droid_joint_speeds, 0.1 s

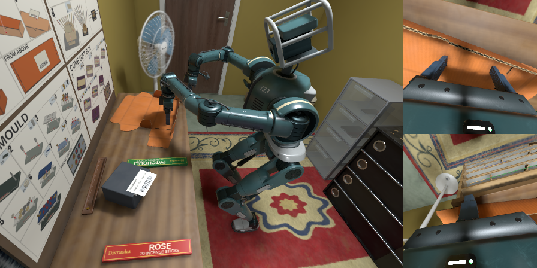R joints 86 68 -82 118 87 -90 48, 414 -290 43, 11 2 -99, -3 100 1, 0. L joints 87 -8 -87 52 86 -91 62, 522 -82 15, 1 0 -100, -3 100 0, 99. Torso joints 258. Base. Camera 463 786 634, -11 -76 -64, -99 5 11

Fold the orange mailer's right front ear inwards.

[0.00, 0.00, 0.00, 0.00, 0.00, 0.00, 0.00, 1.00, 0.00, 0.00, 0.00, 0.00, 0.00, 0.00, 0.00, 0.09, 0.000, 0.000, 0.000, 0.00]
